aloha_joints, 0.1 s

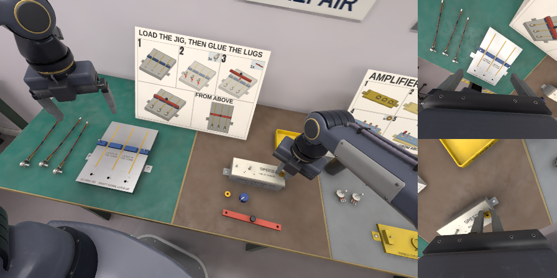R joints 37 45 48 95 -58 68 -131, 496 -260 70, 0 0 -100, -26 -96 0, 17. L joints -23 3 -22 113 -21 65 48, 361 259 203, 0 0 -100, 62 -78 0, 110. Torso joints 536. Base. Camera 178 -111 575, 54 16 -83, 40 -91 8
[-0.407, 0.058, -0.389, 1.977, -0.362, 1.138, 0.846, 1.00, 0.641, 0.785, 0.839, 1.656, -1.021, 1.179, -2.289, 0.15, 0.536, 0.000, 0.000, 0.000]

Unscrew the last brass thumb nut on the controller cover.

[-0.407, 0.059, -0.389, 1.977, -0.362, 1.138, 0.846, 1.00, 0.655, 0.793, 0.862, 1.660, -1.035, 1.191, -2.464, 0.29, 0.536, 0.000, 0.000, 0.000]
